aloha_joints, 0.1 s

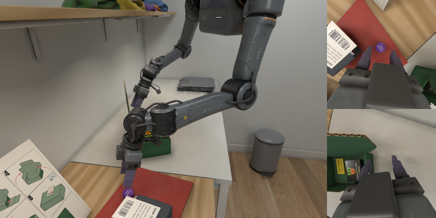R joints -4 36 -33 109 -18 -56 62, 425 -190 121, 50 10 -86, 7 -99 -8, 58. L joints 10 8 6 79 -31 -73 25, 537 312 96, 26 0 -97, 2 -100 0, 54. Torso joints 694. Base. Camera 553 844 582, -25 -87 -42, -96 28 -3
[0.181, 0.147, 0.111, 1.373, -0.534, -1.271, 0.434, 0.57, -0.072, 0.628, -0.569, 1.907, -0.321, -0.979, 1.077, 0.62, 0.694, 0.000, 0.000, 0.000]

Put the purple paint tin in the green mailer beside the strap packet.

[0.192, 0.175, 0.059, 1.298, -0.484, -1.193, 0.429, 0.57, -0.072, 0.627, -0.568, 1.905, -0.323, -0.978, 1.077, 0.62, 0.694, 0.000, 0.000, 0.000]
